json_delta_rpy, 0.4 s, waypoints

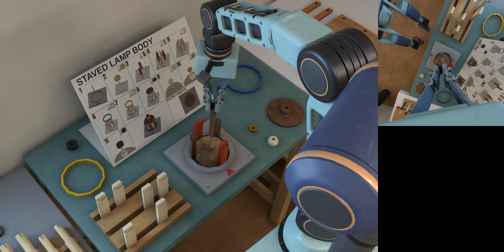R 422 -35 1107, 0 1 -100, 72 69 1, 9. Base. Camera -162 518 2028, 48 -39 -78, -62 -78 1

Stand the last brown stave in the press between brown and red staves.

{"arm": {"position": {"x": 1.7, "y": -77.4, "z": -63.3}, "rotation": {"roll": -0.5, "pitch": -0.3, "yaw": 10.7}, "grip": 0.00}, "base": {"forward": 0.0, "left": 0.1, "turn_left": 0.0}}
